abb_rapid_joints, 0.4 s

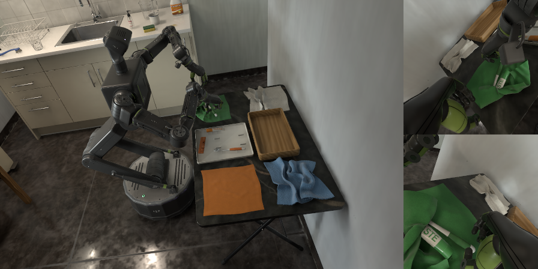R joints 64 26 -69 111 41 -85 53, 475 -15 26, 0 -1 -100, 93 37 0, 17, tips 17 24 106, 17 69 107, 6 44 74, -10 40 66, -21 39 60. L joints 106 54 -96 133 73 -75 68, 393 143 115, -9 0 -100, -96 25 9, 25, tips 15 -27 124, 21 -67 125, 4 -67 125, -12 -67 121, -27 -69 109. Torso joints 254. Base. Camera 547 -1335 1029, -10 74 -66, 99 0 -15
T_ROB_R: MoveAbsJ [64.0,25.7,-68.6,111.3,40.6,-85.1,53.1], vmax, fine, tool0;
T_ROB_R: g_MoveTo 17.0;
T_ROB_R: Set_thumb [17.0,24.4,106.1];
T_ROB_R: Set_index [17.2,69.1,107.5];
T_ROB_R: Set_middle [6.0,43.6,74.0];
T_ROB_R: Set_ring [-9.7,40.1,66.0];
T_ROB_R: Set_little [-21.4,39.0,59.9];
T_ROB_L: MoveAbsJ [105.6,54.4,-95.6,133.2,72.6,-74.6,68.1], vmax, fine, tool0;
T_ROB_L: g_MoveTo 25.0;
T_ROB_L: Set_thumb [14.9,-26.8,124.2];
T_ROB_L: Set_index [20.8,-66.6,124.9];
T_ROB_L: Set_middle [3.6,-67.0,124.9];
T_ROB_L: Set_ring [-12.2,-67.4,121.4];
T_ROB_L: Set_little [-27.5,-69.5,108.8];
Set_torso [254.0];
Set_base [0.0,0.0,0.0];

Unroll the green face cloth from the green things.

T_ROB_R: MoveAbsJ [63.5,25.8,-68.9,111.2,39.9,-84.5,53.1], vmax, fine, tool0;
T_ROB_R: g_MoveTo 17.5;
T_ROB_R: Set_thumb [17.0,23.7,105.9];
T_ROB_R: Set_index [17.0,69.0,107.6];
T_ROB_R: Set_middle [6.0,43.3,74.4];
T_ROB_R: Set_ring [-10.5,40.1,65.9];
T_ROB_R: Set_little [-21.0,39.0,60.3];
T_ROB_L: g_MoveTo 25.2;
T_ROB_L: Set_ring [-13.0,-67.1,121.7];
T_ROB_L: Set_little [-28.0,-68.7,109.7];
Set_base [0.0,0.1,0.0];
